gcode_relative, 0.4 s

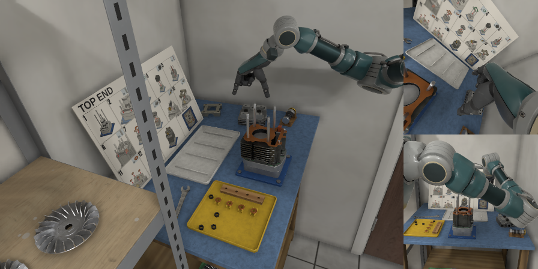R 518 -335 1006, 0 -3 -100, 100 5 -1, 68, tips 16 -10 123, 15 102 125, 6 43 74, -10 40 66, -21 39 60. Base. Camera 252 490 1443, 41 -72 -57, -90 -43 -10

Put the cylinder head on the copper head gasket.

G91 G1 X20.7 Y-74.3 Z-55.4 A0.8 B0.3 C3.2 S68.5
